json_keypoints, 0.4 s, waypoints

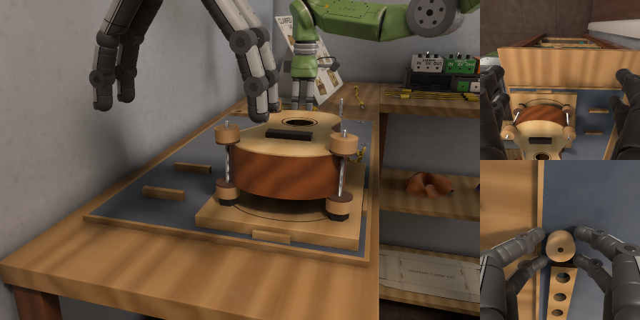R 497 -372 29, 0 0 -100, -13 99 0, 32, tips 18 -24 147, 18 24 146, -18 24 147, -18 -24 147. L 479 396 220, 0 0 -100, 100 0 0, 126, tips 18 71 147, 18 -71 147, -18 -71 147, -18 71 147. Base. Camera 324 726 293, 28 -90 -34, -95 -30 0
{"right": {"points": [496.8, -372.5, 148.9, 500.5, -398.0, 28.8, 493.5, -346.5, 28.9], "thumb": [18.4, -24.1, 146.6], "index": [18.4, 23.9, 146.5], "middle": [-18.4, 23.8, 146.5], "ring": [-18.4, -24.1, 146.5]}, "left": {"points": [478.9, 395.2, 339.9, 551.6, 395.5, 219.6, 405.5, 395.8, 220.1], "thumb": [18.1, 71.2, 147.0], "index": [18.4, -71.0, 147.0], "middle": [-18.4, -71.1, 146.7], "ring": [-18.4, 70.6, 146.7]}, "base": [0.0, 0.0, 0.000]}

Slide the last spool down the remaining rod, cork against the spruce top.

{"right": {"points": [495.9, -372.2, 148.6, 499.1, -393.4, 28.6, 493.3, -350.7, 28.6], "thumb": [18.4, -19.1, 146.6], "index": [18.4, 18.9, 146.5], "middle": [-18.4, 18.8, 146.5], "ring": [-18.4, -19.1, 146.5]}, "left": {"points": [478.9, 395.2, 339.8, 551.2, 395.4, 219.6, 405.7, 395.8, 220.1], "thumb": [18.2, 71.1, 147.0], "index": [18.4, -70.9, 147.1], "middle": [-18.4, -71.2, 146.8], "ring": [-18.4, 69.7, 146.8]}, "base": [0.1, 0.1, 0.000]}
